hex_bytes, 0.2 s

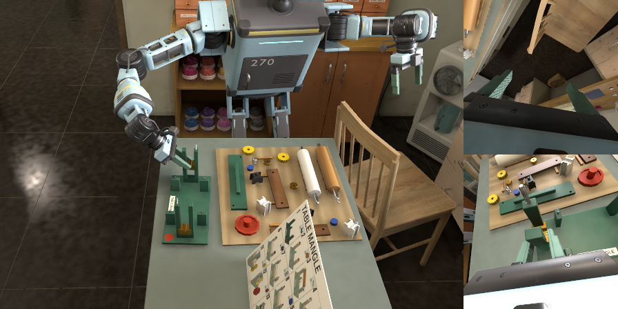R -116 1029 1146, 72 70 0, 0 0 -100, 27. L 641 817 1342, 20 94 -28, 82 -1 57, 110. Base. Camera 1128, 2 65 76, 100 -4 0

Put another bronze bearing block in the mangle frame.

72E8028CF800800800FF4800800800800800800000800800800
